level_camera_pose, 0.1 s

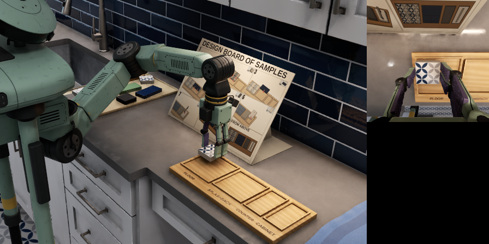R 106 706 1215, 0 100 0, 63 0 -78, 55. Base. Camera 1681, 1 46 89, 100 -3 0
R526677554500600500563500422055 B500500500

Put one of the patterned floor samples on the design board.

R526678554500600500563500422046
